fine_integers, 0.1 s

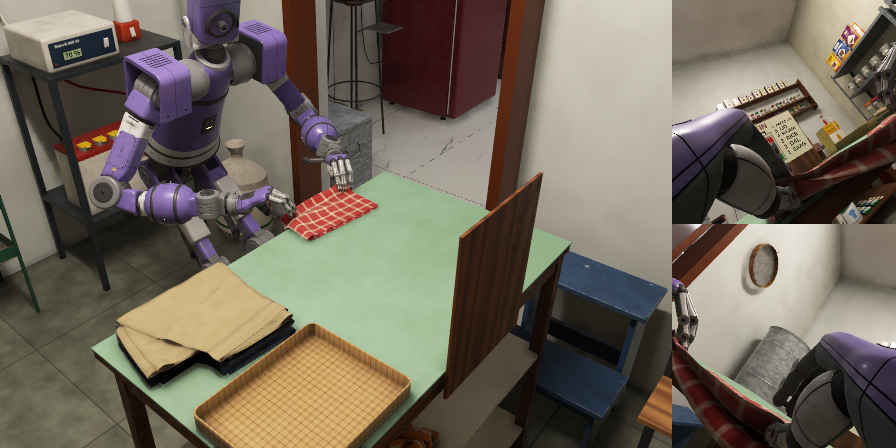R 478 -95 824, 67 47 -57, 47 33 82, 18, tips 15 30 124, 21 63 125, 4 63 126, -12 62 121. L 495 110 820, 68 -46 -57, -47 33 -82, 0, tips 17 -39 126, 22 -54 126, 8 -53 127, -12 -43 119. Base. Camera 1597 -1145 1766, -56 63 -54, 75 66 -2
47794,-9505,82399,11308,21823,11400,1822,1523,3023,12434,2115,6350,12529,408,6340,12556,-1234,6190,12140,49460,10996,82002,-11384,21726,-11303,0,1676,-3853,12553,2182,-5373,12635,784,-5333,12720,-1163,-4288,11949,0,0,0

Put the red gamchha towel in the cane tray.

47794,-9504,82499,11310,21823,11401,1728,1540,3075,12448,2115,6250,12529,393,6290,12501,-1232,6309,12166,49458,10997,81998,-11383,21728,-11300,0,1942,-7769,10487,1877,-3073,11541,469,-3839,11953,-1135,-4197,11881,7,1,0
